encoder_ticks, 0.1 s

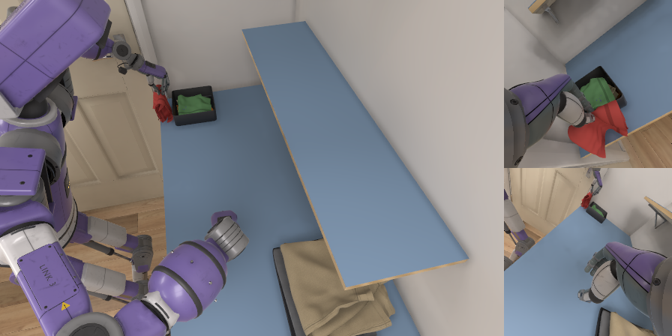R joints 94 68 -87 109 -71 54 124, 414 -196 913, 0 0 -100, 7 100 0, 39, tips 15 20 124, 21 74 125, 4 74 125, -13 75 122. L joints 99 116 -109 104 112 -22 -33, 282 549 887, 1 0 -100, -100 2 -1, 0, tips 14 -36 124, 19 -51 126, 4 -50 126, -12 -47 122. Torso joints 453. Base. Camera 416 -625 1700, 13 64 -76, 97 -23 -3
3118,2818,1060,3290,1237,2664,3456,39,15,20,124,21,74,125,4,74,125,-13,75,122,3173,3369,805,3232,3325,1797,1671,0,14,-36,124,19,-51,126,4,-50,126,-12,-47,122,453,0,0,2048

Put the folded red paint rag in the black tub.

3118,2818,1060,3290,1237,2664,3456,40,15,19,124,21,74,125,4,74,125,-13,75,122,3164,3340,810,3216,3316,1808,1692,0,17,-55,118,19,-37,121,5,-44,123,-12,-47,122,453,0,0,2048
